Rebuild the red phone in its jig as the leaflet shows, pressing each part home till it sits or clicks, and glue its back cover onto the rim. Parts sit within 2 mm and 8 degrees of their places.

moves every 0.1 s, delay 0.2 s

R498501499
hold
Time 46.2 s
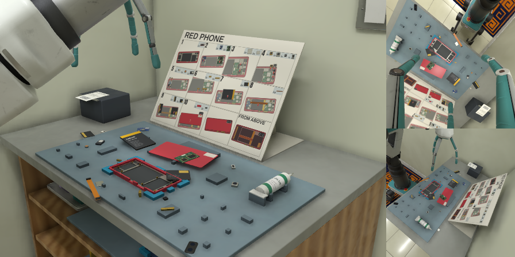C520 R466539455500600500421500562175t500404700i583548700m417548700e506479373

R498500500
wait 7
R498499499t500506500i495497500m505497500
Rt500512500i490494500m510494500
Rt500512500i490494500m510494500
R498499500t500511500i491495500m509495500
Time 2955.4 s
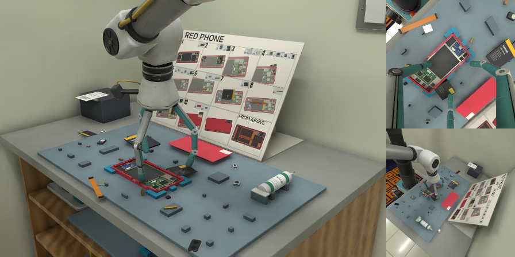C520 R484595448496599515546489588115t500436700i555531700m444531700e516479363

Rt500499500
Rm502501500
Rm503501500
hold
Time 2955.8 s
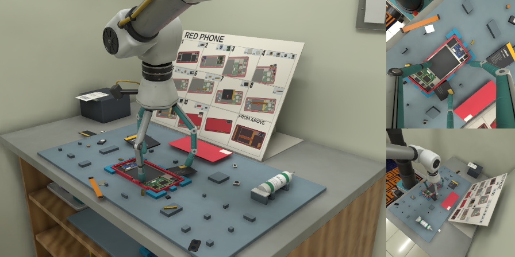C520 R483596449496599514543489590115t500437699i555531700m443532699e516479364

hold
hold
Rm503502502
Rm503502502
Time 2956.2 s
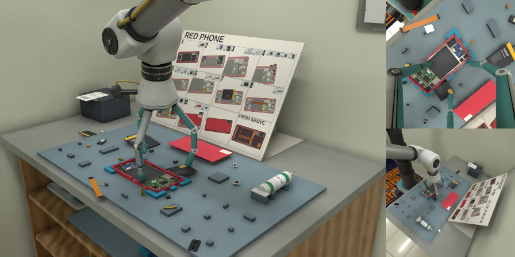C520 R483595449496599514543489590115t500436699i555531700m443531698e516479363

R498507499
hold
Rm504502501
hold
hold
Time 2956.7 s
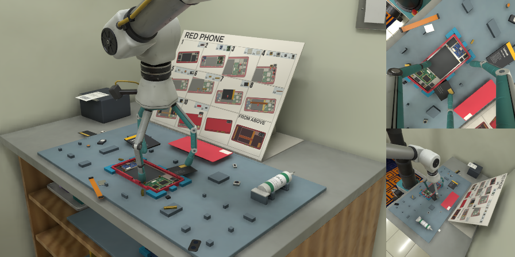C520 R483595449497599514543488590115t500436699i555531700m444531699e516479363

Rm504503502
Rt500500501
R499504498500501502500
R500499497501504502500m504503501e501496498
R501496497501505502500
R500496498t500499500
hold
Rm498498499
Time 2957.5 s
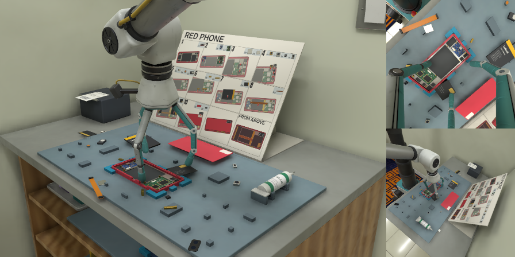C520 R484595448497599514546489588114t500436700i555531700m447534700e516479363

Rm497498499
hold
R498501500
R498505499500500499500
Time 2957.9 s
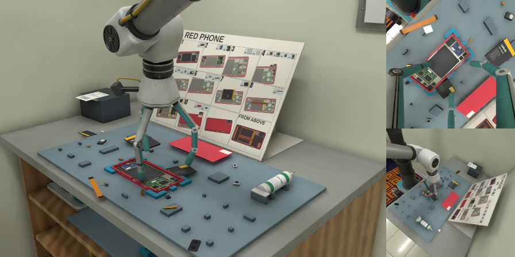C520 R484594448496599515548489587115t500435700i555531700m446533700e516478362

R498509499500499499500
R497510500500497499500
R496508501500494500500
Rt500501500
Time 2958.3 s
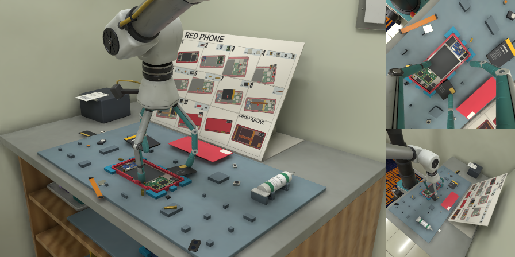C520 R484595448496599515547488587115t500435700i555531700m445532700e516479362

Rt500501500
hold
hold
hold
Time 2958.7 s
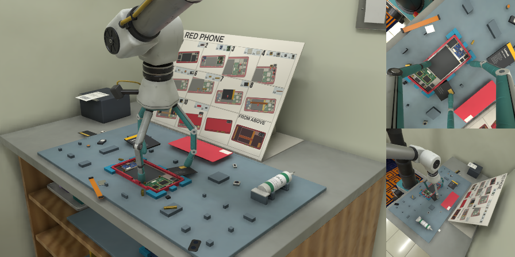C520 R483596448495599513543490590115t500436699i555531700m445532700e516478364

hold
hold
hold
hold
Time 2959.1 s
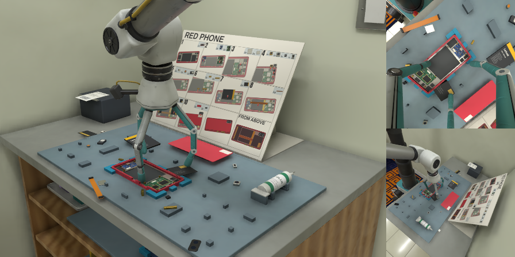C520 R483596448496599514543489590115t500435699i555531700m445532699e516478364

Rt500502501m499500501
hold
Rm499500501
hold
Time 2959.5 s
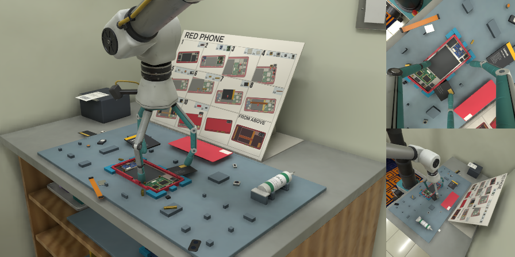C520 R483595449497599514543489590115t500435699i555531700m445532699e516479364

Rt500503500
hold
Rm498500501
R499507499
R499506499
R500501498500502501500t500503501
R501496497500505501500
R501496497501505501500
R500496498t500499500
hold
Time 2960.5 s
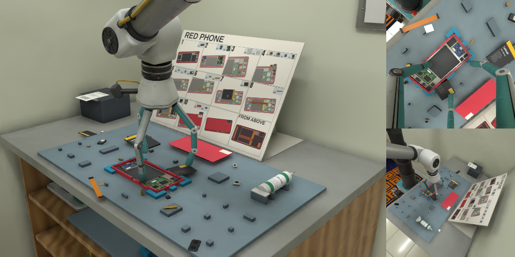C520 R484595448497599514546489588114t500438700i555531700m444532700e516479363

Rt500498500m501500500
hold
hold
R498505499t500499499
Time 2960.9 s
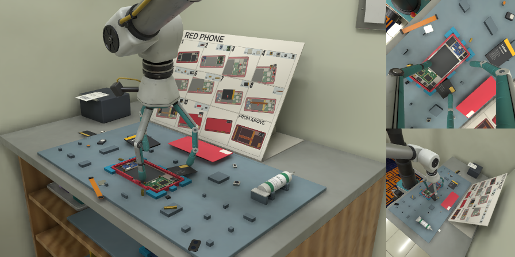C520 R484594448496599515547488587115t500437700i555531700m444532700e516478362

R497509500
R496511500500497500500
R496508501500495500500
R496507501499495501500m501501500
Rt500501501m503501500
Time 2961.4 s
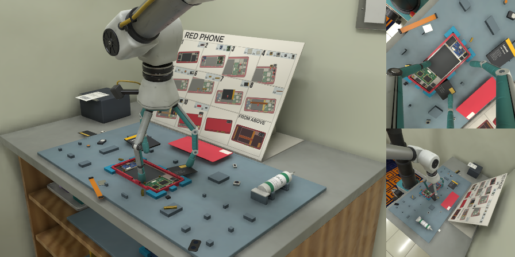C520 R484595448497599515547488588116t500435699i555531700m443531700e516479362

hold
Rm505502501
hold
Rm506502501
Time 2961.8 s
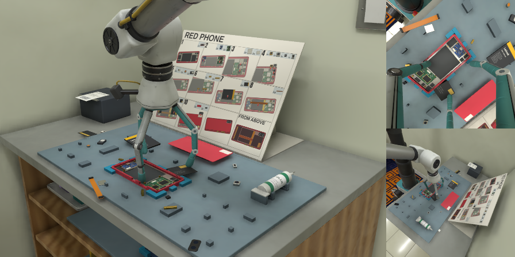C520 R483596448496599513543490589117t500435699i555531700m441531699e516479364

hold
Rm507502501
hold
Rm508503502
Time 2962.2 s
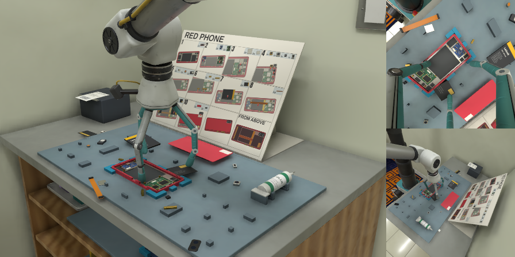C520 R483595449496599513544490589117t500435699i555531700m442531699e516479364

hold
R497507499501498501500t500502501m508503502
Rm508503502
Rt500502500
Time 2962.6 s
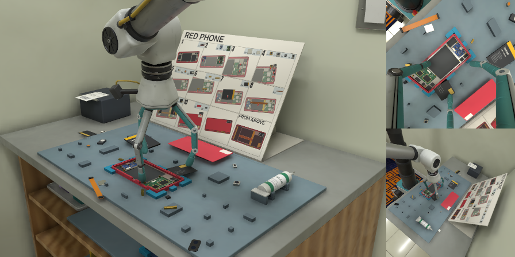C520 R483595448497599513544489589116t500435700i555531700m443532699e516479364

Rt500502500m508502501
Rm507501501
R498507499501499502500
R498506499t500502500m506499501
R499501498501502502500
R500496498501505502500m504498501
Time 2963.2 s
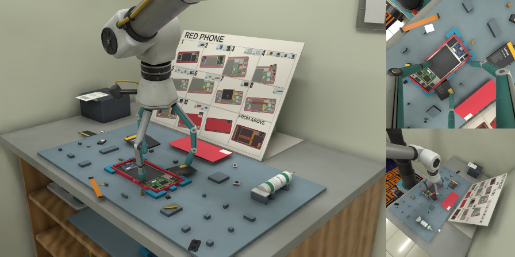C520 R483595448497599514543489590115t500436700i555531700m446535700e516479364

R500495498m503497501
R499496498
R498498498500501500500t500499500m497499499
R498500499m495500499
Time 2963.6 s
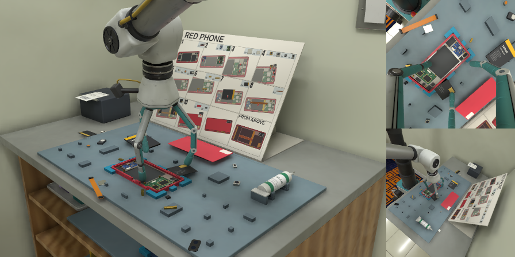C520 R484595448496599514547489588112t500437699i555531700m450533700e516479362

hold
Rt500499500
R499503499
R498508499501500499500
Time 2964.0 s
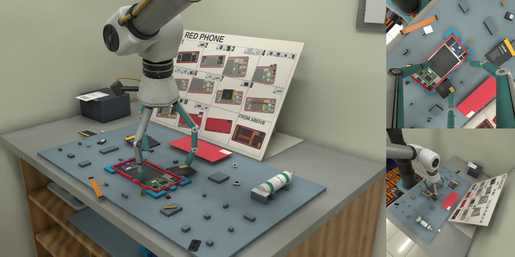C520 R484594448496599515548489587114t500437700i555531700m445532700e516479362

R498510500501498499500
R496509501500495500500
R496507501500494500500
hold
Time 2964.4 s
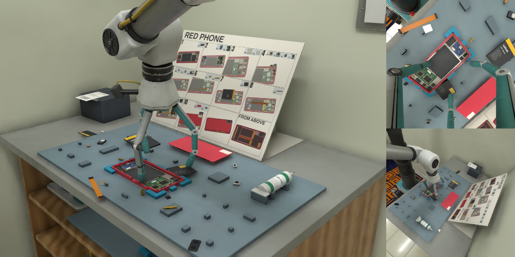C520 R484595448496599515547488588115t500436699i555531700m445532700e516479362

hold
R498506499501499500500
hold
Rt500501501m503501501
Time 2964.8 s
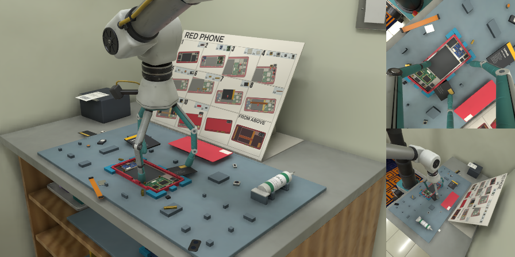C520 R483596449496599514543489590116t500436699i555531700m443532699e516479363

hold
Rm504501501
hold
hold
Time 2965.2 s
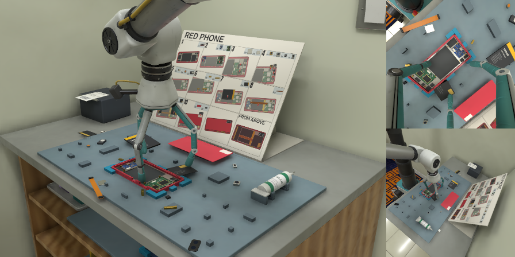C520 R483595449496599514543489590116t500436700i555531700m443532699e516479364

Rm504501501
Rm505501501
hold
hold
Rm505501502
Rt500502500
Rm506501502
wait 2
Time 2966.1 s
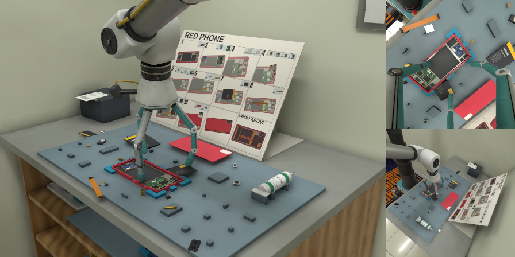C520 R483595448497599514543489589116t500436699i555531700m443532699e516479364

hold
hold
Rm506501501
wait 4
R499501499501501502500m507502501e501496500
R500495498501503502500
R500495499501503502500
R499496499t500499500m502499500
Rm496498499
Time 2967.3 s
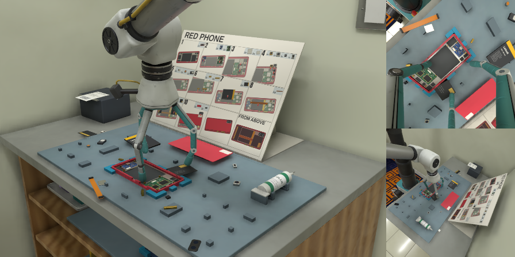C520 R484595448497599514545489588112t500437700i555531700m449534700e516478363

R498500499500500500500m495498499
Rm495499500
Rm498500500
hold
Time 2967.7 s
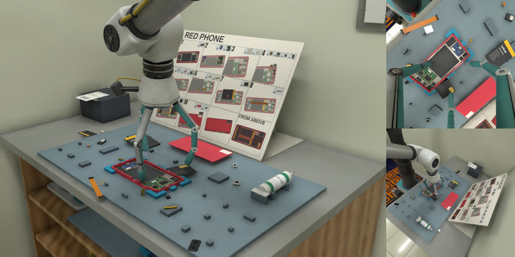C520 R484594448496599515546489588114t500436700i555531700m446532700e516478362

hold
R498506500
R498510500
R497511501500497500500
R496508502500495500500
R496508501499494501500m500501500
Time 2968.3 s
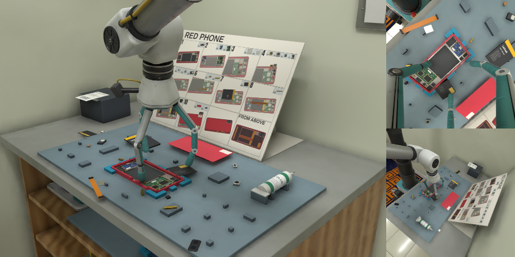C520 R484595448496599515546489588114t500436700i555531700m445532700e516479363

hold
hold
Rm504503501
hold
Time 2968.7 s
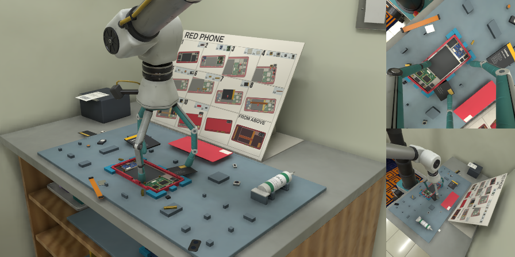C520 R483596449495599513542490590116t500436699i555531700m442530698e516478365

Rm505504502
Rm506504502
hold
Rm507504502
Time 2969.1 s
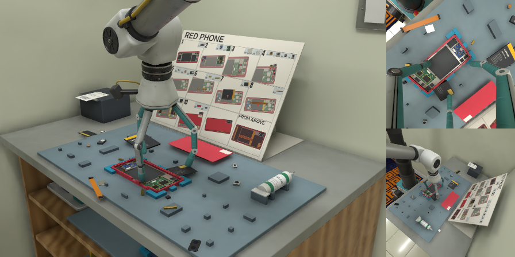C520 R483596449496599513542490590116t500436699i555531700m442530698e516478365

R499508499501499502500m507505502
hold
Rm508505502
hold
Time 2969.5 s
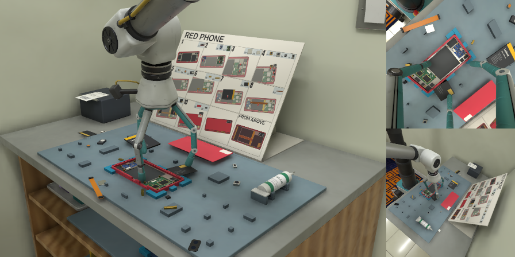C520 R483595449496599513542490590116t500436699i555531700m442530699e516478365

Rt500500501m508506502
hold
hold
hold
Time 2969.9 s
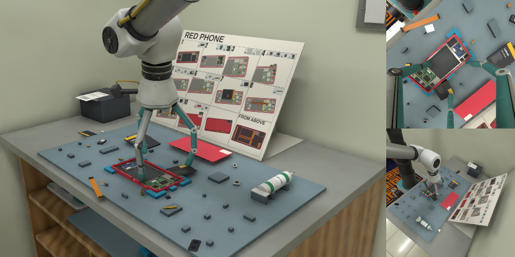C520 R483595449496599513543490590115t500436700i555531700m444532700e516478365

R498507499501499502500
R499502498501502501500t500501500m505502501
R500497497502504501500m504501501
R500496498502504501500
Rm501499500
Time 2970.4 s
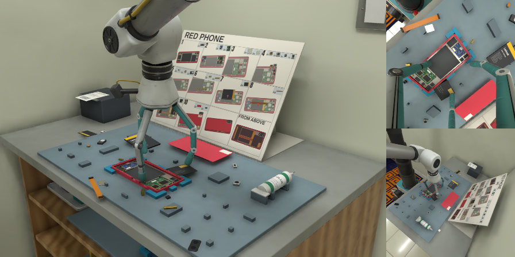C520 R483595448496599513544490589115t500436700i555531700m448536700e516478364

R498498499m497497499
Rm495497499
Rm495497499
hold
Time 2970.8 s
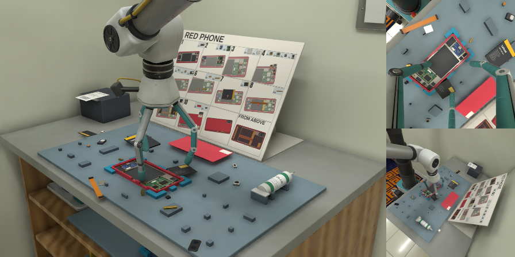C520 R484594448496599515546489588113t500436700i555531700m448534700e516478362

R498503499
R498508499
R497510500499499500500
R496509501499496500500
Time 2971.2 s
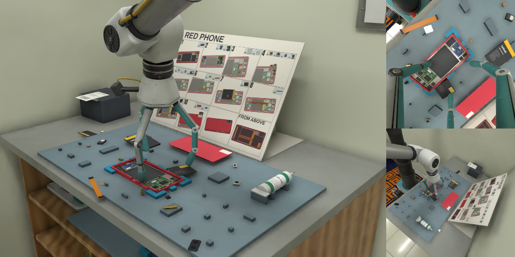C520 R484594448496599515546489588115t500436700i555531700m444532700e516478362

R496508501499494500500
hold
Rt500499500m503502501
R498507500501499501500m505502501
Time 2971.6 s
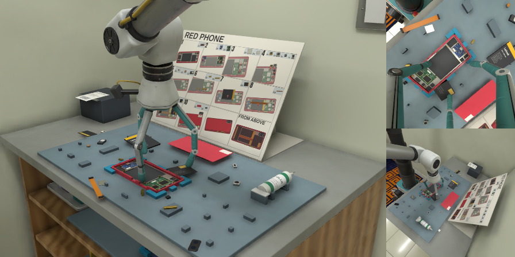C520 R483596448495599513543490590116t500436699i555531700m441530699e516479364

R499507499m505503501
Rm506503501
hold
R498507499m505502502
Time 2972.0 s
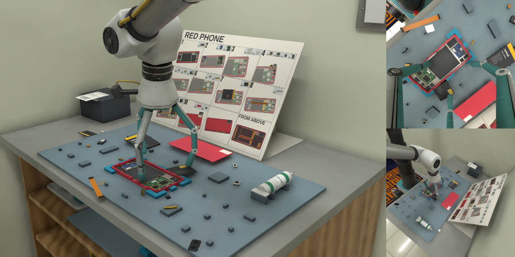C520 R483596449496599513542490590116t500436699i555531700m442531699e516479364

Rm505501502
Rm505501502
hold
Rm505500502
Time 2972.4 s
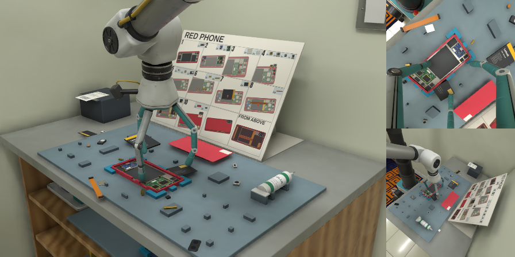C520 R483595449496599513542489590116t500435699i555531700m444533699e516479364

hold
Rt500501501
Rm505499501
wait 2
Rm505498501
R498505498501501501500
R500499497501504501500
R500496497501505501500t500502500
R500496497501504501500m503496501
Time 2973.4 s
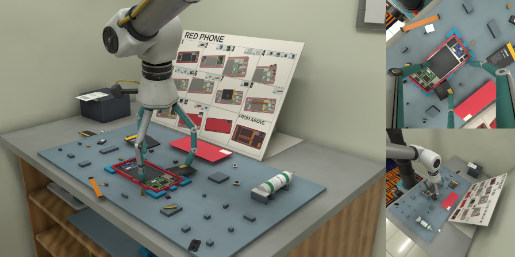C520 R483595449496599513542490590116t500435700i555531700m445533699e516479364

Rm500497500
Rt500499500m497500499
Rm496501499
hold
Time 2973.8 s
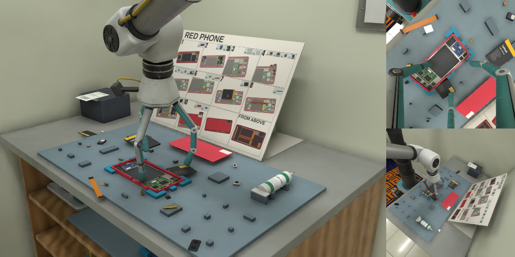C520 R484594448496599514547489588111t500437700i555531700m449531701e516479362

R498501500m498501500
R498505500e500500505
R498510500500499500500e499502506
R497511500500497500500e499502507
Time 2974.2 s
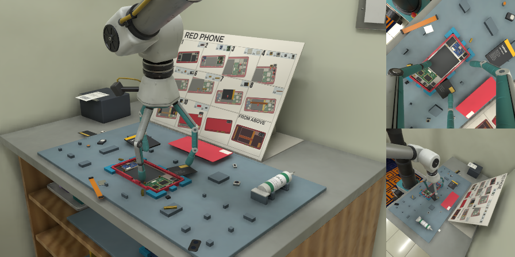C520 R484594448496599514547489588115t500436700i555531700m445532700e516479362

R496508501500494501500
R496508501
Rm502501500
Rm504503501
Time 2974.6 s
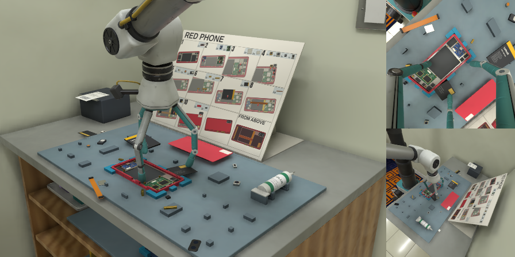C520 R483596448496599514544489589116t500436699i555531700m442531699e516478364

Rm505504501
Rm506504501
Rm506503502
Rm506503502
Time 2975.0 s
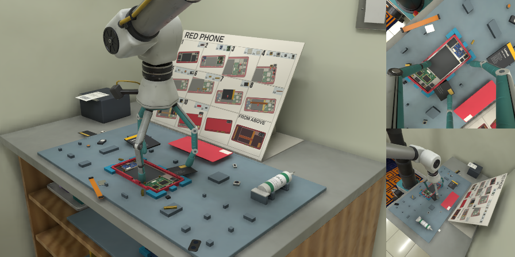C520 R483596449496599513543490590116t500436699i555531700m442531698e516478365

Rm506502502
Rm506502502
Rm506502501
Rm506501501
